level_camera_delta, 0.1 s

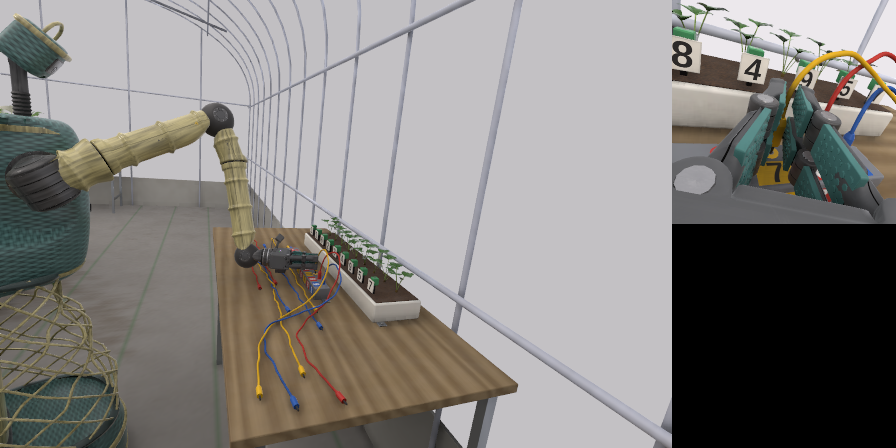R -40 412 1166, 100 0 2, 2 0 -100, 10. Base. Camera 498, 2 23 97, 100 -10 0

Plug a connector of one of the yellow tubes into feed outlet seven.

R502506499500500500496 B500500500
